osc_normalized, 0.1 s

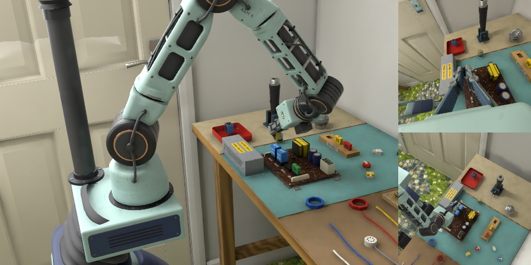R 450 138 116, -1 80 -60, 100 0 -1, 8. Base. Camera -121 -958 652, 27 87 -40, 94 -33 -6

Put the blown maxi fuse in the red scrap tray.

[-0.030, 0.146, 0.000, 0.000, 0.000, 0.000, 0.99, 0.000, 0.000, 0.000]
